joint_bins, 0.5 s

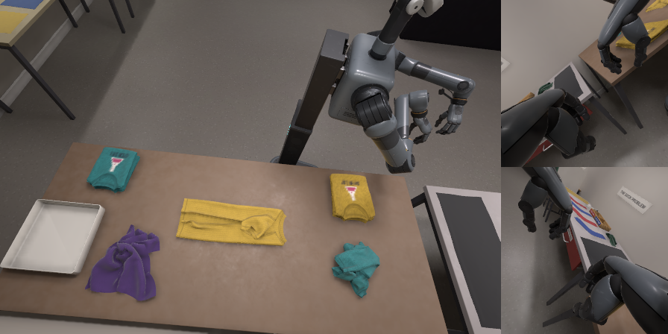R joints 47 15 -74 107 14 -115 111, 452 70 165, 0 0 -100, 89 -46 0, 28, tips 17 24 124, 25 69 125, 6 69 125, -15 69 121. L joints 33 45 -27 94 82 -75 -45, 589 176 167, 0 -2 -100, -23 97 -2, 29, tips 17 -24 123, 26 -69 125, 6 -69 124, -15 -69 121. Torso joints 741. Base. Camera -196 -919 1085, -9 49 -87, 95 31 7

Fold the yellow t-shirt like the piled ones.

128 128 128 128 128 128 128 74 128 128 128 128 128 128 128 128 128 128 128 128 128 128 128 127 129 127 126 76 128 128 128 128 128 128 128 128 128 128 128 128 128 133 127 79
